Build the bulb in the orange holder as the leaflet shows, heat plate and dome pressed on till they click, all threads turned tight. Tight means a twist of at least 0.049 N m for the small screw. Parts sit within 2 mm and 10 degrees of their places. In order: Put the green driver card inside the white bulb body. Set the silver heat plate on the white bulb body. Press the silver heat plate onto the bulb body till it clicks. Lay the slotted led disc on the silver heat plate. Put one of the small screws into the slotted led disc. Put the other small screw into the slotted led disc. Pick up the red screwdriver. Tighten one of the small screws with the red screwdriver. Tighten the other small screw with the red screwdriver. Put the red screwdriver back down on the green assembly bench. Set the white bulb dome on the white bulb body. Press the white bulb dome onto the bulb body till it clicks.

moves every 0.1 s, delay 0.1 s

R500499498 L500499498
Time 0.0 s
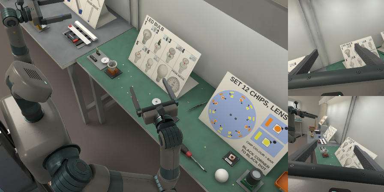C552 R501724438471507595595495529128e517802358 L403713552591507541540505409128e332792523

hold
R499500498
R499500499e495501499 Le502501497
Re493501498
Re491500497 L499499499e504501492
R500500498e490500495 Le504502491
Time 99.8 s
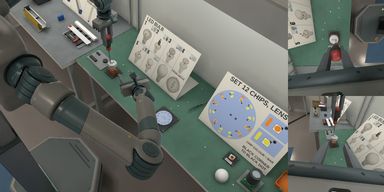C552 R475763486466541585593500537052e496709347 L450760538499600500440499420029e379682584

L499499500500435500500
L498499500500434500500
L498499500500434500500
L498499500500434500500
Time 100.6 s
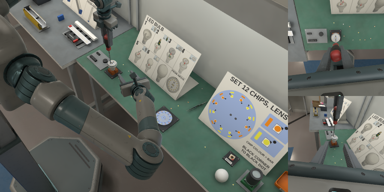C552 R475763486466541585593500537052e496709348 L450760538500600499581499441029e379682584

L498499500500434500500
L498499500500434500500e501500500
L498499500500434500500
L498500500500438500500
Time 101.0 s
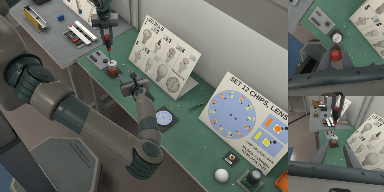C552 R475763486466541585593500537052e496709347 L450760538501600499599500516029e378683585

L498504500500456500500
L498508500500481500500
L499507500500515500500
L499504500500543500500
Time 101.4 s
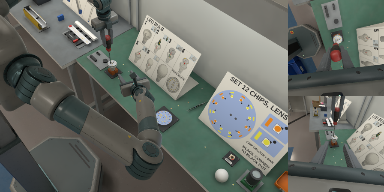C552 R475763486466541585593500537052e496709347 L450761538501600499582500558029e378684585

L499504501500561500500e502500499
L499504501500568500500e502498499
L499504501500569500500
L498504500500569499500
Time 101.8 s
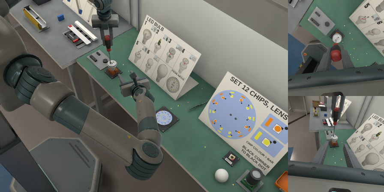C552 R475763486466541585593500537052e496709348 L450761538500600499600500493029e379683584

L498504500500569499500
L498504500500570499500
L499504501500570500500
L499504501500570500500e504499498
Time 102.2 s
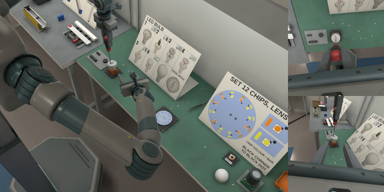C552 R475763486466541585593500537052e496709348 L450761538499600499562500422029e379683584

L499504501500570500500
L498504500500571500500
L498504500500572500500
L498504501500573499500
